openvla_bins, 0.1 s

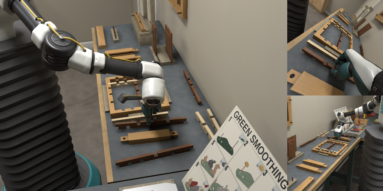R 17 96 1249, 6 84 55, -10 -54 84, 0, tips 15 36 124, 16 58 125, 7 44 69, -9 40 61, -20 40 55. Base. Camera 797, -5 -83 -55

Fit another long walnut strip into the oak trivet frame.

128 118 124 129 131 130 0 128 128 128 128 128 128 128 128 127 128 128 127 128 128 127 128 128 128
